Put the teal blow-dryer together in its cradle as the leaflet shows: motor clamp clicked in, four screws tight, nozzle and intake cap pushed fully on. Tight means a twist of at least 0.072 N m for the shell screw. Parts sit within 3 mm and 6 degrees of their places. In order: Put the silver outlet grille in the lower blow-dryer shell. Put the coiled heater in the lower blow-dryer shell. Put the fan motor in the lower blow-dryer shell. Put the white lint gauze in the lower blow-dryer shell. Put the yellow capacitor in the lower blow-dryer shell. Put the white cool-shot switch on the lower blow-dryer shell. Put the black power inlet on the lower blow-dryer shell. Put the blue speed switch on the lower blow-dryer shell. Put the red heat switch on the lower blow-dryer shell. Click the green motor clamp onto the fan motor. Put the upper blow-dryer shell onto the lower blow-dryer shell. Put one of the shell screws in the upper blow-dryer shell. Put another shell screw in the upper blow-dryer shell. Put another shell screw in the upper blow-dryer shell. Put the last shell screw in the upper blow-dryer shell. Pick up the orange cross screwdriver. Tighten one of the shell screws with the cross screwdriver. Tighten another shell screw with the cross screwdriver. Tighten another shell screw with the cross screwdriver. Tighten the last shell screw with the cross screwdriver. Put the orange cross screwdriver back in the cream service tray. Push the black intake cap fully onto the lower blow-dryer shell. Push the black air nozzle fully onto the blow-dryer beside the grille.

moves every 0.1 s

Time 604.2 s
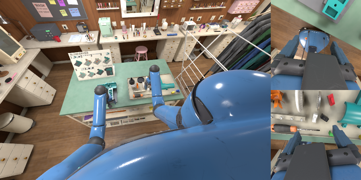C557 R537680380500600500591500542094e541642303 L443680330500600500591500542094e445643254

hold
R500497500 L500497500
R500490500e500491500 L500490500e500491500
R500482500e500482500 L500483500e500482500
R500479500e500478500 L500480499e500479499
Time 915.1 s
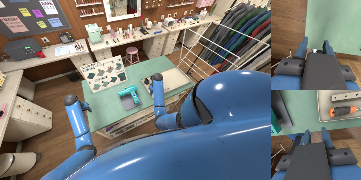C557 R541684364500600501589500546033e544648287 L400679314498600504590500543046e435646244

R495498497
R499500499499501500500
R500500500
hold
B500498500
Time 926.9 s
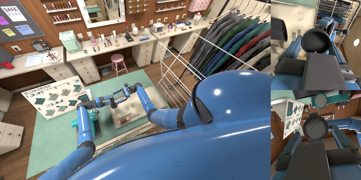C557 R452674344411518458543500410094e532644296 L449674342587526542523403511080e432645247

R479504490500499499500 L500500500
R482503491
R489502495
hold
hold
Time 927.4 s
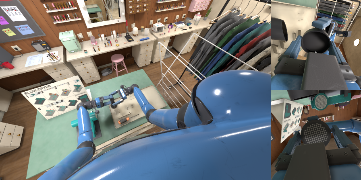C557 R446675341412519457544500410094e530644295 L449674342587526542523403511080e433645247

R501499500500500500460
R500499500500500500460
R500500500500500500460
hold
R500500500500500500460
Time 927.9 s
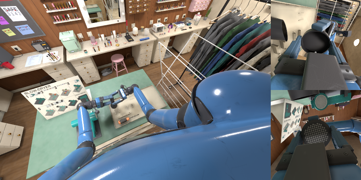C557 R446675341412519457544500410080e530644295 L449674342587526542523403511080e433645247

R500499499500500500490
R501499499500500500490
R501500499500500500490
L500500500500500500500
R500499500
R500499500
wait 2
L500500500500500500514
hold
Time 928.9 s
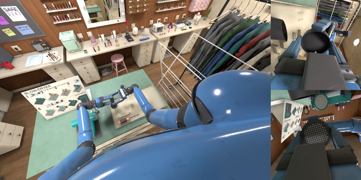C557 R446675341412519457543500410080e530644295 L449674342587525542523403511080e432645247

hold
hold
hold
hold
R507502503
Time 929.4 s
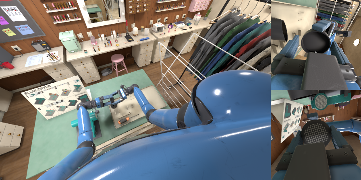C557 R448675341412519457544500410080e531644296 L449674342587525542523403511094e433645247

R520505509
R535505514501500499500 L501501500503502503486
R547503515502500496500 L501504500508506508500
R555500514503500493500 L501507500514511513500
R559498513504500492500 L500510499519514517500
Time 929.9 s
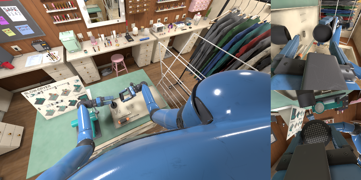C557 R470676349413527459543500410080e536644296 L449677342588532536537408492087e432644249

R560497513504500491500 L500511500521516519500
R560496513504500491500 L500512500522516520500
R554497512504502492500 L499512500522516520500
R544498511506506493500 L498512501522516521500
R529498507505506495500 L498512501522517521500
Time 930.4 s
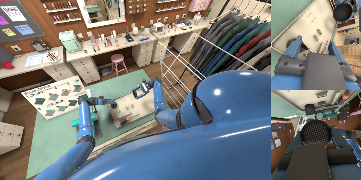C557 R499675355415542468537503407080e545645295 L449684343581552527557441443080e431642253

R513499503502503498500 L498512501522517520500
L498511502522516520500
R499500500 L498512502522516520500
L498510502520515518500
L498508502516512515500
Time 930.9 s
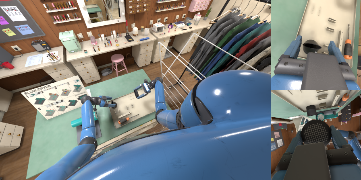C557 R500675356415543469536503407080e546645294 L448690344567569529547491412080e435643252

L499505501511507510500
L500502500505503504500
hold
hold
L499505500500496500500
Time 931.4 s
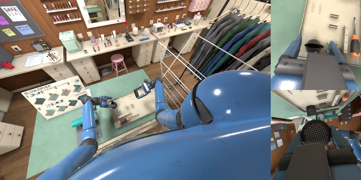C557 R500675356415543469536503407080e546645294 L447691344563571531544500410080e436644250

L498512500500492500500
L499516499500494500500
L500517499500497500500
L500518500
L500519500
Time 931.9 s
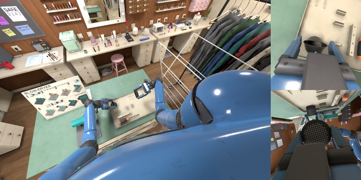C557 R500675356415543469536503407080e545645295 L447701344561571536550500414080e436645248

L500519500
L500517500
L500510500
hold
L500499499500500500500
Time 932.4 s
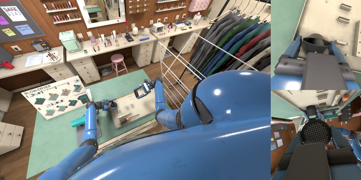C557 R500675356415543469536503407080e545645294 L447706344561571536550500414080e436644250

L500499499500500500460
L500500500500500500460
L500500500500500500460
hold
L500500500500500500460
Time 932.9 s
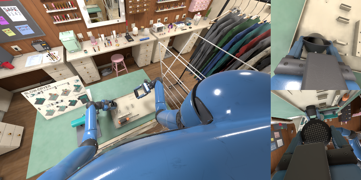C557 R500675356415543469536503407080e546645294 L447706344561571536550500414065e436644250

L500500500500500500490
L500500500500500500490
L500500500500500500490
L500500500500500500490
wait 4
R487502498501500499500 L500485500
R472505497501499497500 L500470500499499500500
R459507495501499496500 L496463498497496498500
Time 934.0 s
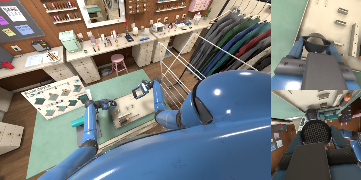C557 R492676355417546468537503407080e542646293 L446698344561571536552499414065e436645247

R451508495501499496500 L490464497494492496500
R447509494501499495500 L480473494487483493500
R445509494502499495500 L472484491480474490500
R445510495502499495500 L468492491478469488500
R446509495501499495500 L468494491478469488500
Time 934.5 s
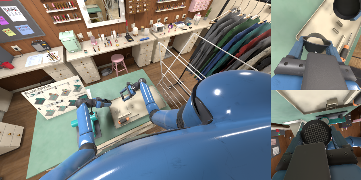C557 R465681352422554467540502408080e535645295 L435687340557572539577470444065e435646245

R447509495501499495500 L468495490477469488500
R449509495502499495500 L467496490477469489500
R457507495502499496500 L467496490477469489500
R467505497 L468496489477469488500
R483502499500500499500 L468496489478469488500
